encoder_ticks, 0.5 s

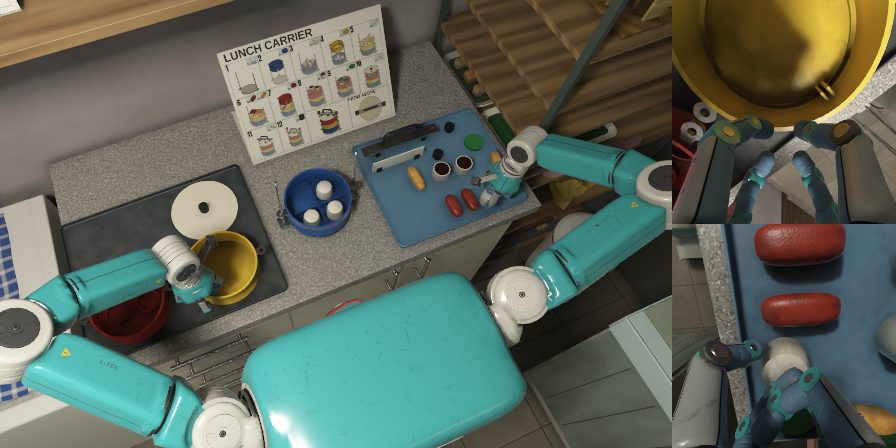R joints 102 104 -125 116 102 -57 69, 338 -475 33, 3 10 -99, 67 -74 -6, 41, tips 0 -26 123, -17 0 78, 0 28 126, 11 0 102. L joints 121 72 -125 133 -78 54 -19, 339 261 83, 1 -1 -100, 3 -100 1, 28, tips 0 21 123, 21 0 122, 0 -21 123, -20 0 123. Torso joints 467. Base. Camera -93 126 1156, 40 -17 -90, -38 -93 0
3214,3233,631,3370,3212,1395,2831,41,0,-26,123,-17,0,78,0,28,126,11,0,102,3423,2868,623,3557,1163,2667,1832,28,0,21,123,21,0,122,0,-21,123,-20,0,123,467,0,0,2048

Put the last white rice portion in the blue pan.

3228,3247,645,3376,3218,1367,2832,23,0,-25,123,-17,0,79,0,21,125,14,0,98,3424,2869,623,3558,1163,2667,1832,28,0,21,123,21,0,123,0,-22,123,-21,0,123,467,0,0,2048
